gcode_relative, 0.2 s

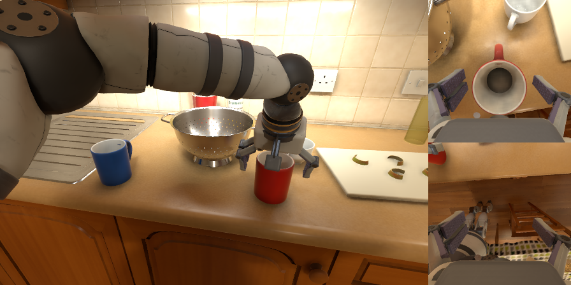R 308 -285 252, 0 0 -100, -7 -100 0, 120. L 502 -45 67, 41 -7 -91, -17 -99 0, 120. Camera 97 17 327, 88 16 -45, 18 -98 0

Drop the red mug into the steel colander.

T2 G91 G1 X0.0 Y-0.1 Z0.0 A0.0 B0.0 C0.0 S80.0
